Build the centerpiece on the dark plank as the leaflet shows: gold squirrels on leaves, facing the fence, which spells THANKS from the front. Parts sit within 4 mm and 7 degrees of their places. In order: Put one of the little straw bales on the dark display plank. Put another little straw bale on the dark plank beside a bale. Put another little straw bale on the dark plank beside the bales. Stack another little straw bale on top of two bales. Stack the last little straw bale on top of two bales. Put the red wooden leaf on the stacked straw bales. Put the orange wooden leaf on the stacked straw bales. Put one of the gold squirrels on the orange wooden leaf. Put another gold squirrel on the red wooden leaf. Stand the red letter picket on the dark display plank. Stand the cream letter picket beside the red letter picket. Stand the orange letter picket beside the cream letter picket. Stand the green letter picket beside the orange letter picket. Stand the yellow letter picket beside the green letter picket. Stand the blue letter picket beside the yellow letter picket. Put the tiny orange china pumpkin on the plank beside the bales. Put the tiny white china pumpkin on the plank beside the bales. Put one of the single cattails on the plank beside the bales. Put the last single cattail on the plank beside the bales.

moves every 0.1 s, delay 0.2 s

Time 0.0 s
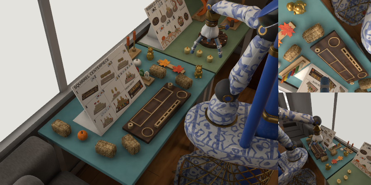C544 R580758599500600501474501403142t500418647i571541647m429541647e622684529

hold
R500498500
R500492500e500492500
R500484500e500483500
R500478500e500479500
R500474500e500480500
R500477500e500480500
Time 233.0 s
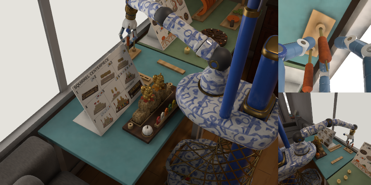C544 R474791669488599496419492559031t500477647i521512646m479512646e523713603

Rt500506497i492495496m508495496
Rt500503500i497498500m503499500
Rt500503499i497498499m503498499
Rt500506498i493496497m508496497
Rt500510495i487492492m513492492
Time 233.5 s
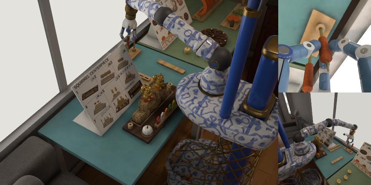C544 R474791669488599496419492559015t500485646i514508646m486508646e523713603

hold
Ri488493493
R500496500
R500491500
R501486500i488494493
R501483500
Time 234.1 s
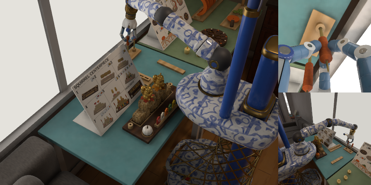C544 R474790669488599496420492559013t500486645i513507645m487507645e523712603

R500484500
R500487500
R500493499
hold
hold
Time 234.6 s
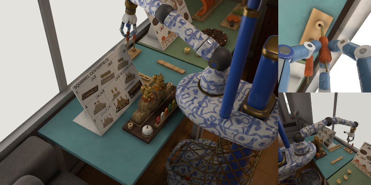C544 R474782669488599496420492559013t500485646i512507645m487507645e524709602

hold
R501491498
R503482493501500499500
R507476482503500498500
R511473471504500497500
R515474463504500496500e498457454
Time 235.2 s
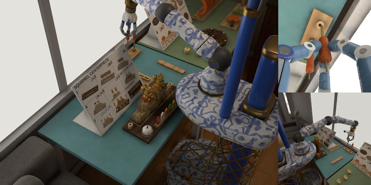C544 R475777666489599498420492559013t500485646i512507645m487507645e524701597

R517477458504500495500
R516479455503500494500
R516481453502500493500
R514484452501500493500
R512487451500500494500
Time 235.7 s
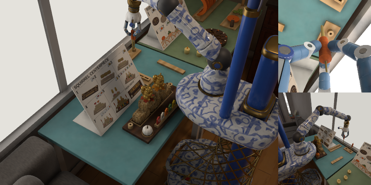C544 R484765645495600505419493558013t500485646i512507645m487507645e526679571

R510490450500500494500e513482463
R508492449500500495500e514485464
R505495448500500496500
R503497449
R500499448499501498500
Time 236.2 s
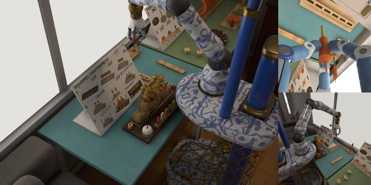C544 R490759617503600507419499558013t500485646i512507645m487507645e536668551

R498500448
R497502448499500500500i489495494
R496504448499500501500e517493480
R495505449499500502500e515494482
R494506450499500503500e515495485
